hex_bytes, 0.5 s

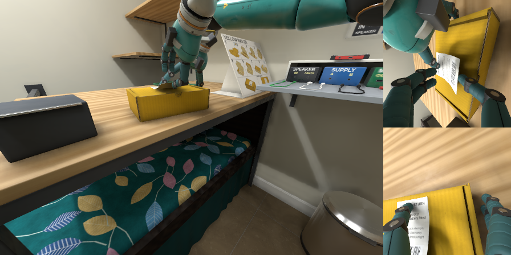R -38 77 515, -43 85 30, 85 27 45, 126, tips 0 -75 145, 12 74 147, -12 74 147. L -57 26 413, -38 67 64, 36 74 -56, 40, tips 0 30 145, 12 -28 146, -12 -28 147. Base. Head 0 25. Camera 977, 0 42 91, 100 0 0

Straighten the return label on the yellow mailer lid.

8008008008008008001278008008008008008008008008008028A6705800800800ADE800800800800800800800800800800800800800800
